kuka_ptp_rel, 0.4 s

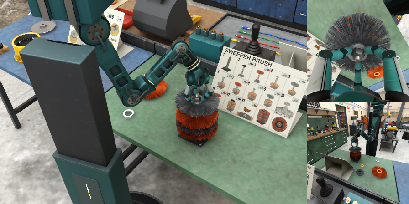R joints 45 10 119 -28 -98 -145, 301 -297 225, 0 0 -100, 4 100 0, 40, tips 0 -27 150, 25 14 151, -26 15 151. Torso joints 836. Base. Camera -794 -607 1217, 68 32 -66, 36 -93 -7

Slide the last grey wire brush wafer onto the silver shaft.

PTP_REL {A1 -0.15, A2 -2.60, A3 -4.39, A4 0.16, A5 6.10, A6 3.41}
GRIP(24.6)
